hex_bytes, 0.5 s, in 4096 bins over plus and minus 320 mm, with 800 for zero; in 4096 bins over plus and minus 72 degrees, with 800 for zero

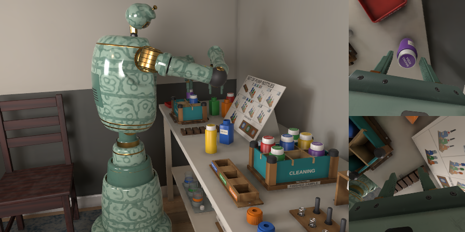R 221 334 1672, 0 100 1, 98 0 -22, 52. L 98 417 2191, 0 100 0, 34 0 94, 64. Base. Camera 1325, -1 27 96, 100 4 0

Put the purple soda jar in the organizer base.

8008008008008008008667FE800802803808800B0A800800800
